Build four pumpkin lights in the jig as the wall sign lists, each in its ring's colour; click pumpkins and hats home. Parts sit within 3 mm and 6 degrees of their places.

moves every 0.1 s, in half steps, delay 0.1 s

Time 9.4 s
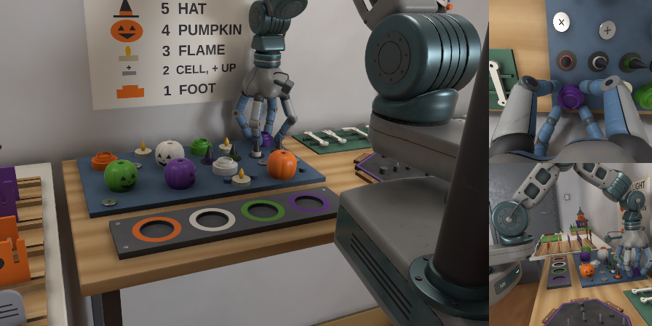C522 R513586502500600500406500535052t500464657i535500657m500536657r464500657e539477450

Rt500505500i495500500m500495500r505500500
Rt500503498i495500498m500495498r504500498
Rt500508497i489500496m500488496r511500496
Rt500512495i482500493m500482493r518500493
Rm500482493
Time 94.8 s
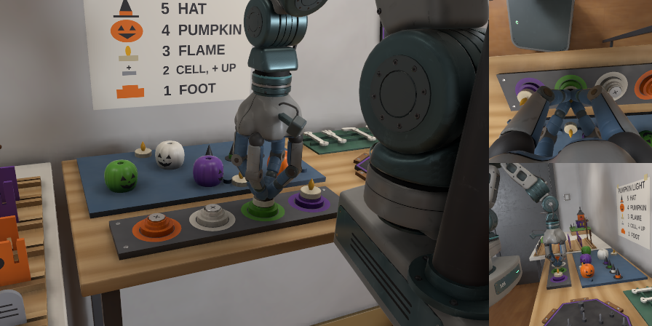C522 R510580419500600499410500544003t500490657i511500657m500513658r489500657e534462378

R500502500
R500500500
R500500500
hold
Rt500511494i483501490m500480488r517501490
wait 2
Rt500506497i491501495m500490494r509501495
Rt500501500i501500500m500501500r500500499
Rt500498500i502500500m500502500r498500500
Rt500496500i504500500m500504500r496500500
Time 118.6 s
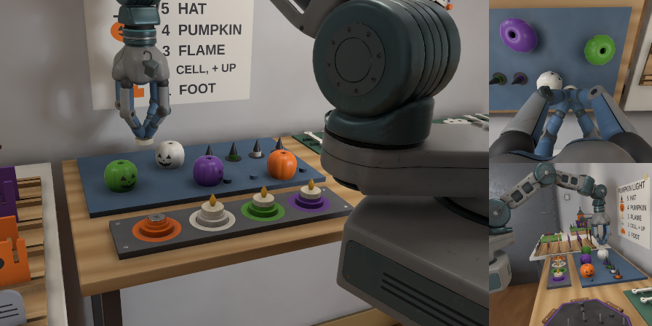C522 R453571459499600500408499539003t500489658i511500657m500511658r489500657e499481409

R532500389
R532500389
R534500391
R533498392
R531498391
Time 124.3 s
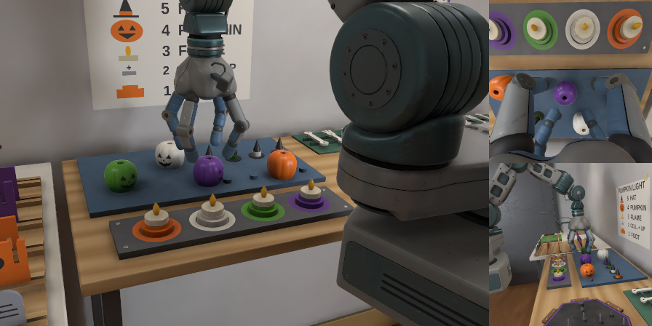C522 R484571443500600499408500539070t500456658i544500658m500545657r456500657e516466391

R506506513
R502508504
hold
hold
hold
R500506500
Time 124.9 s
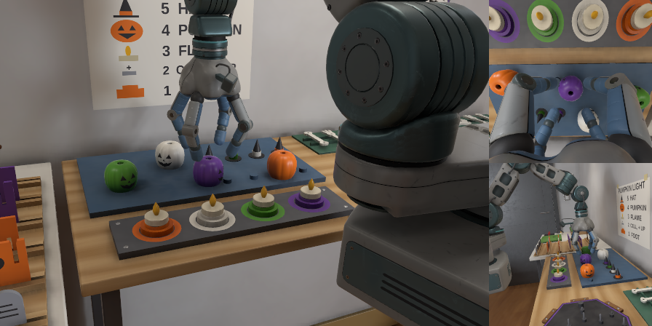C522 R485572446500600500408500539070t500456658i544500658m500545657r456500657e515467395

R500514500
R500526500
R501534498
R501538498
R500534500
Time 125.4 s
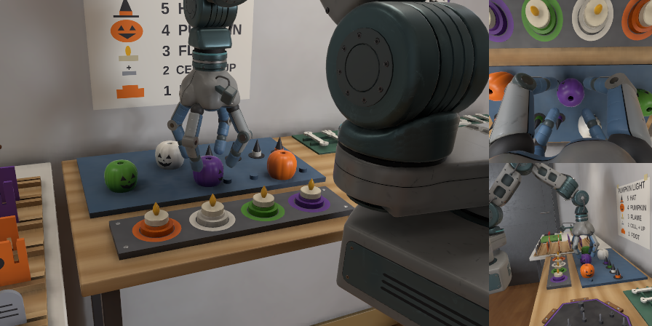C522 R485578446500600500408500539070t500456658i544500658m500545657r456500657e514469397

R500526500
R500514500
R500506500
hold
hold
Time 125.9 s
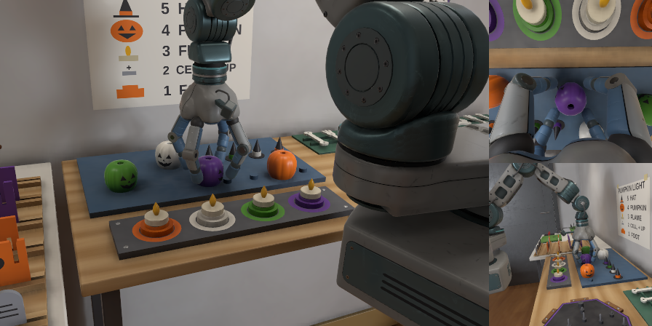C522 R485583446500600500408500539070t500456658i544500658m500545657r456500657e513471399

hold
Rt500506500i494500500m500495500r505500500
Rt500512500i488500500m500489500r512500500
Ri488500500m500489500
Rt500504499i494500499m500495499r505500499
Rt500511496i482500494m500482494r517500494
Rt500520490i468500484m500468485r531500485
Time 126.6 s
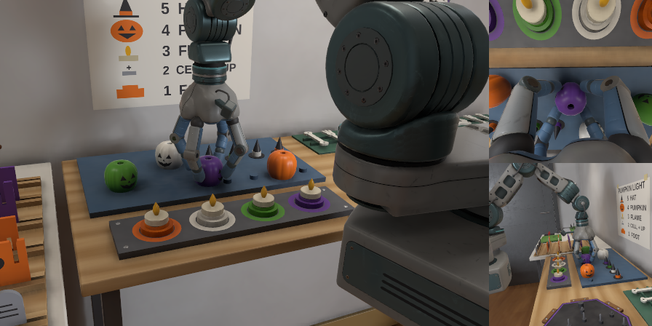C522 R485583446500600500408500539054t500465658i536500658m500537658r464500658e513471399

Rt500526488i461500479m500461480r539500480
hold
R500498500t500524489m500462480
R500484500r537500480
R500466500
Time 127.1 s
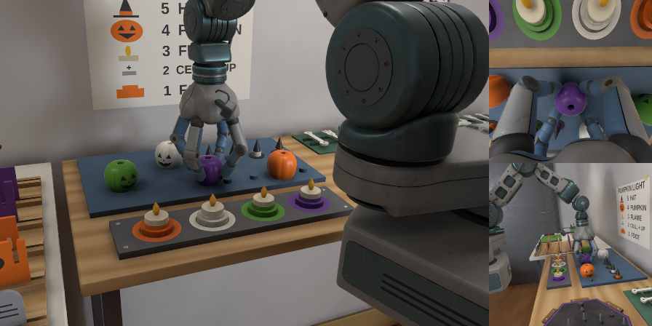C522 R485583446500600500408500539050t500467656i534500657m500536657r465500657e513471399

R501444498
R507430497
R531442489
R558466481
R584488471
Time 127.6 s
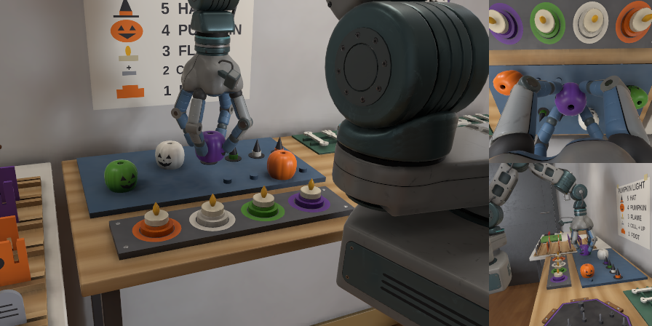C522 R488570445500600500408500539050t500467656i534500657m500536657r465500657e517465393

R600496465e549478455
R609500462
R610500460
R608500463
R601500466
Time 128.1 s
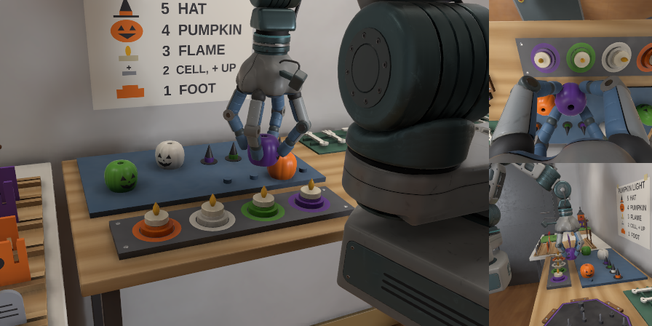C522 R510568437499600500408499539050t500467656i534500657m500536657r465500657e530458382

R581500472
R556500480
R531500489
hold
R502504501
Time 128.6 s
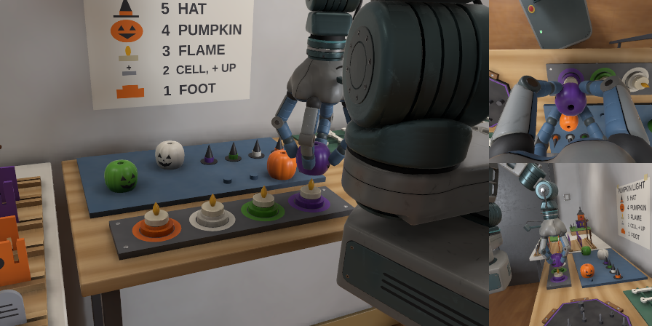C522 R531568429499600500408499539050t500467656i534500657m500536657r465500657e536455375

R499506502
R500506500t500523490
R500502500
hold
hold
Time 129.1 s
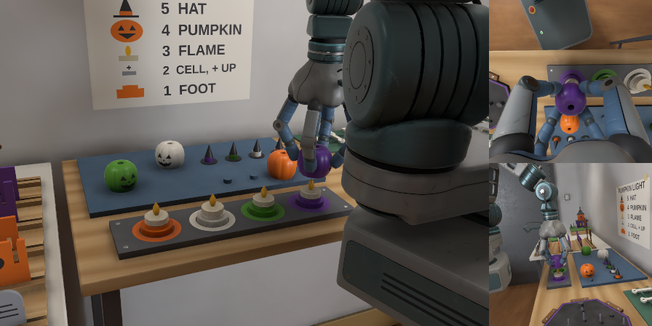C522 R531569429500600500408500539050t500467656i534500657m500536657r465500657e536455376

hold
R498512499
R498526496
R498536496
R497538498
R498536499
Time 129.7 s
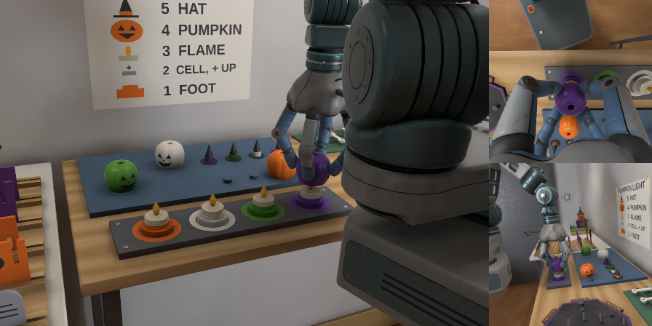C522 R531573428500600500408500539050t500467656i534500657m500536657r465500657e536456379

R500530500
R500524500
R500522500
R500522500
R500528500
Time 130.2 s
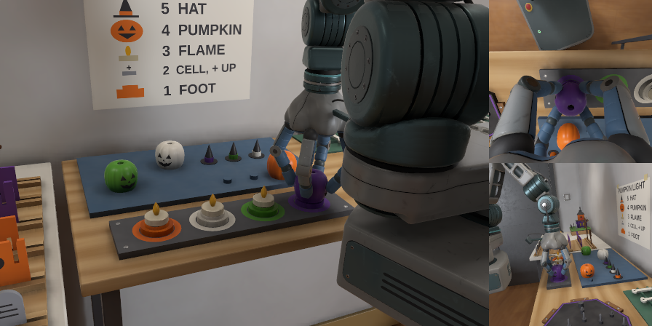C522 R531581428500600500408500539050t500467656i534500657m500535657r466500656e535458384

R500526500
R500524500
R500510500
R500496500
R500492500
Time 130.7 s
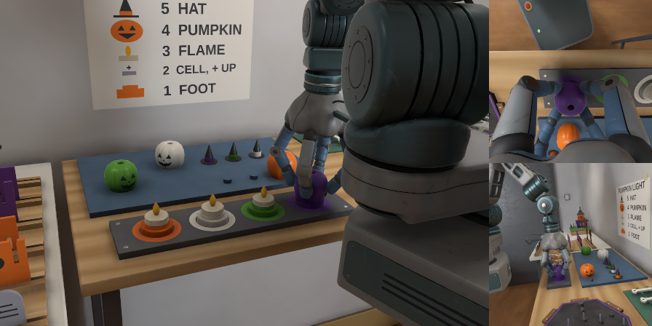C522 R531581428500600500408500539050t500467656i534500657m500535656r466500656e535458384

R500490500
hold
hold
hold
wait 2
R500504500e504508498
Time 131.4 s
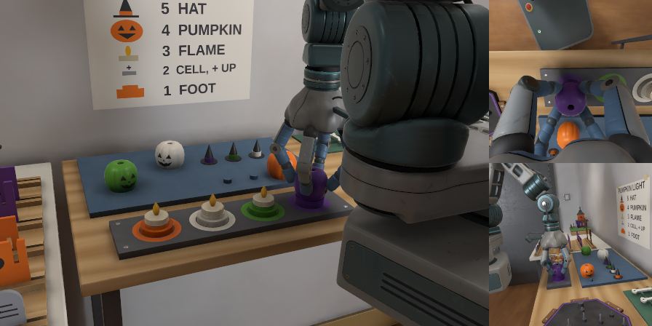C522 R531580428500600500408500539050t500467656i534500657m500535657r466500656e535458383

R500508500e503508499
hold
hold
R500500500
hold
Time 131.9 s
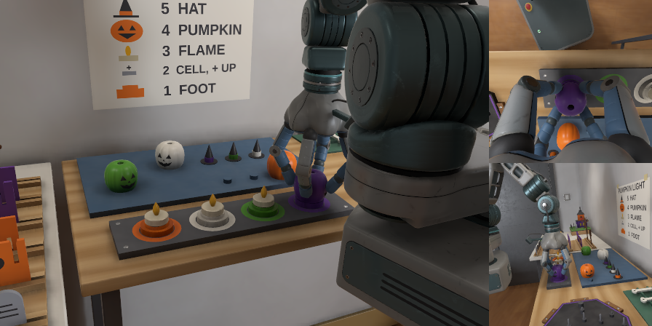C522 R531581428500600500408500539050t500467656i534500657m500535657r466500656e536459383

hold
Rt500512495i480500492m500480492r520500492
Rt500501500i500500501m500501500r501500500
Rt500498500i502500500m500502500r498500500
Rt500496500i504500500m500504500r496500500
Rt500491500i508500499m500508500r492500500
Rt500490500i510500499m500509500r490500500
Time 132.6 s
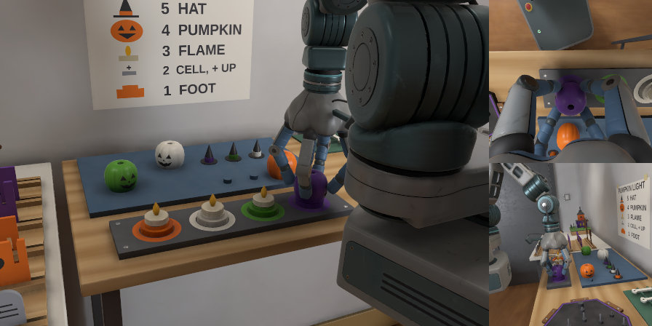C522 R531581428500600500408500539057t500463656i538500657m500539657r462500657e535459383

Rt500493501i507500500m500506500r493500500
hold
R500492500
R500476500m500500501r500500501
R500460500
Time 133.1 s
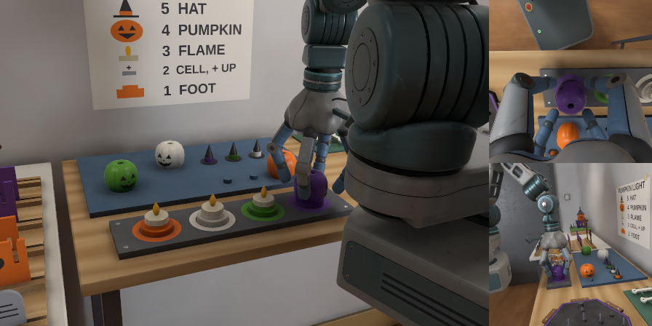C522 R531580428500600500408500539072t500455657i546500657m500546657r454500657e536459383

R497446501
R482452502
R455472504
R426492506
R402498510
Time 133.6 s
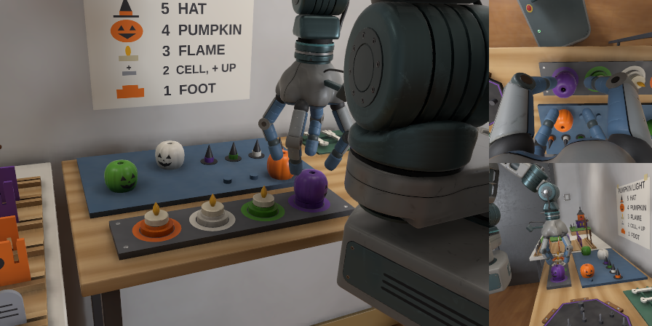C522 R524569429500600500408500539072t500455657i546500657m500546658r454500658e535456376

R388500510
R384500509
R384502509
R385502511
R385500511
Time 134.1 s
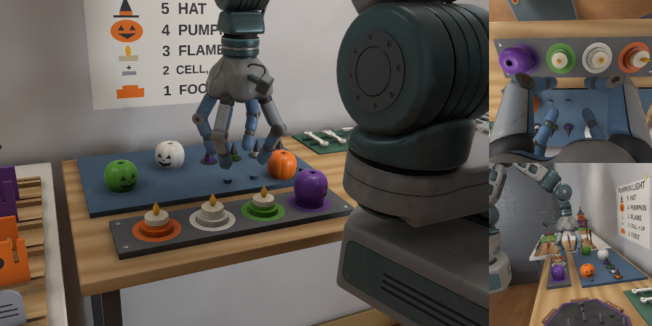C522 R495569432501600500408501539072t500455657i546500657m500546658r454500658e524460381

R385500511
R385500511
R385500511e442538522
R388500510e441544521
R391500509
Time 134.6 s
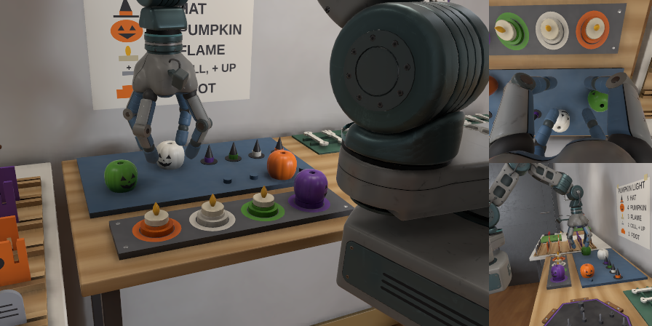C522 R465569435501600500408501539072t500455657i546500657m500546658r454500658e509468389

R408502509
R433506506
R462510504
R484516502
R496514502
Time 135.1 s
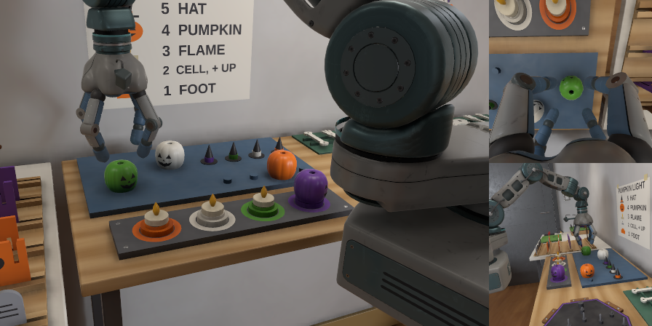C522 R447571437501600500408501539072t500455657i546500657m500546658r454500658e497477394

R502506501
R502502501
hold
hold
R502506501
R502514501
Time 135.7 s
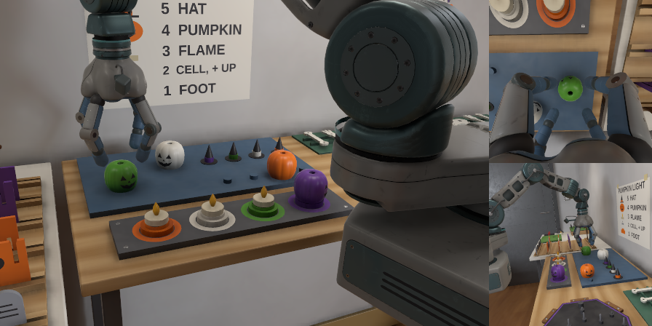C522 R446572438500600500408500539072t500455657i546500657m500546658r454500658e496478395

R500526500
R500534500
R500538500
R500534500
R500526500
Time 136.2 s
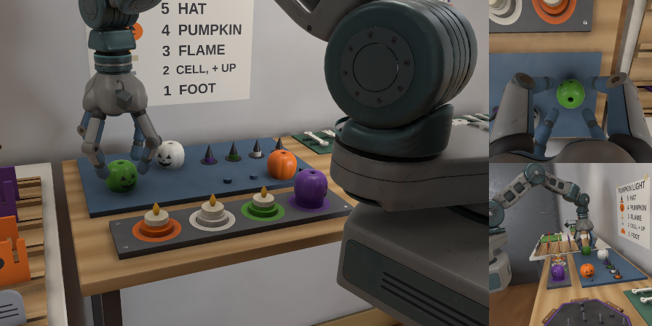C522 R446578438500600500408500539072t500455657i546500657m500546658r454500658e495480396

R500514500
hold
hold
R500500500
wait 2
Rt500512500i489500500m500487499r513500499
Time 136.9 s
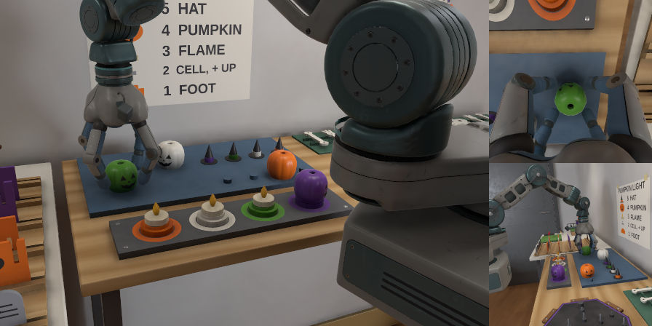C522 R446583438500600500408500539072t500455657i546500657m500546658r454500658e494482397

hold
Rt500511500i489500501m500488500r512500500
Rt500502500i496500500m500499500r505500500
Rt500505498i494500498m500492498r507500498
Rt500516494i478500491m500476490r523500490
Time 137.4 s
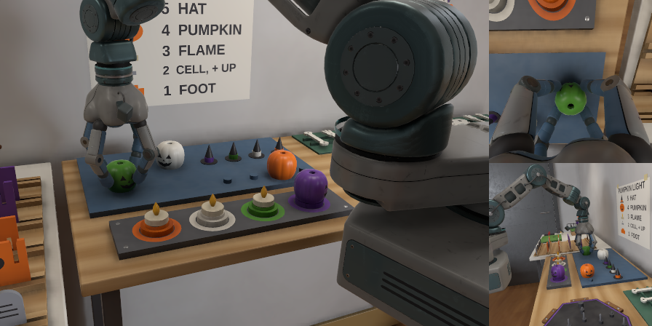C522 R446583438500600500408500539055t500464658i537500658m500538658r464500658e494482397

Rt500525488i465500482m500462481r536500481
Rt500527487i462500480m500460478r539500478
Rt500526488
Rr538500479
R502492501
R502478501
